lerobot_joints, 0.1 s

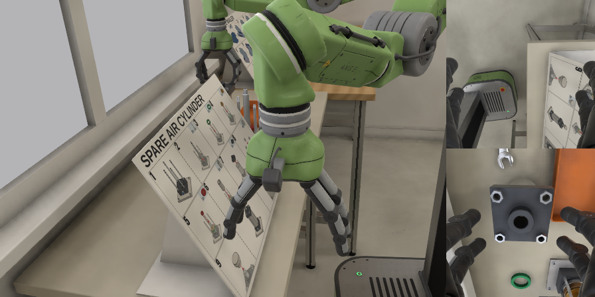R joints 1 11 51 38 138 122 -37, 595 -210 946, 3 -1 -100, -99 10 -3, 83, tips 19 -49 147, 18 50 147, -18 50 147, -18 -49 147. L joints 55 14 43 52 126 141 -120, 371 610 983, 0 0 -100, 98 -18 0, 126, tips 18 74 147, 18 -74 147, -18 -74 147, -18 74 147. Torso joints 807. Base. Camera 357 1086 1339, 17 -88 -44, -99 -15 -8
{"right_j1.pos": 1.3, "right_j2.pos": 11.0, "right_j3.pos": 50.8, "right_j4.pos": 38.4, "right_j5.pos": 137.8, "right_j6.pos": 121.7, "right_j7.pos": -37.3, "right_grip.pos": 66, "right_thumb_x.pos": 18.7, "right_thumb_y.pos": -49.4, "right_thumb_z.pos": 146.7, "right_index_x.pos": 18.4, "right_index_y.pos": 49.9, "right_index_z.pos": 146.8, "right_middle_x.pos": -18.4, "right_middle_y.pos": 50.0, "right_middle_z.pos": 147.1, "right_ring_x.pos": -18.4, "right_ring_y.pos": -49.4, "right_ring_z.pos": 146.9, "left_j1.pos": 55.1, "left_j2.pos": 14.4, "left_j3.pos": 42.6, "left_j4.pos": 52.2, "left_j5.pos": 125.9, "left_j6.pos": 140.6, "left_j7.pos": -119.7, "left_grip.pos": 100, "left_thumb_x.pos": 18.4, "left_thumb_y.pos": 74.0, "left_thumb_z.pos": 146.6, "left_index_x.pos": 18.4, "left_index_y.pos": -74.1, "left_index_z.pos": 146.5, "left_middle_x.pos": -18.4, "left_middle_y.pos": -74.1, "left_middle_z.pos": 146.5, "left_ring_x.pos": -18.4, "left_ring_y.pos": 74.1, "left_ring_z.pos": 146.5, "t1.pos": 807.1, "forward.pos": 0.0, "left.pos": 0.0, "turn_left.pos": 0.0}

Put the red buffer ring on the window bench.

{"right_j1.pos": -1.8, "right_j2.pos": 1.9, "right_j3.pos": 57.1, "right_j4.pos": 45.8, "right_j5.pos": 137.3, "right_j6.pos": 120.5, "right_j7.pos": -41.8, "right_grip.pos": 49, "right_thumb_x.pos": 18.7, "right_thumb_y.pos": -38.4, "right_thumb_z.pos": 139.0, "right_index_x.pos": 18.4, "right_index_y.pos": 38.0, "right_index_z.pos": 138.8, "right_middle_x.pos": -18.4, "right_middle_y.pos": 38.5, "right_middle_z.pos": 139.6, "right_ring_x.pos": -18.4, "right_ring_y.pos": -37.5, "right_ring_z.pos": 137.8, "left_j1.pos": 55.1, "left_j2.pos": 14.4, "left_j3.pos": 42.6, "left_j4.pos": 52.2, "left_j5.pos": 125.9, "left_j6.pos": 140.6, "left_j7.pos": -119.7, "left_grip.pos": 100, "left_thumb_x.pos": 18.4, "left_thumb_y.pos": 74.0, "left_thumb_z.pos": 146.6, "left_index_x.pos": 18.4, "left_index_y.pos": -74.1, "left_index_z.pos": 146.5, "left_middle_x.pos": -18.4, "left_middle_y.pos": -74.1, "left_middle_z.pos": 146.5, "left_ring_x.pos": -18.4, "left_ring_y.pos": 74.1, "left_ring_z.pos": 146.5, "t1.pos": 806.9, "forward.pos": 0.0, "left.pos": 0.0, "turn_left.pos": 0.0}
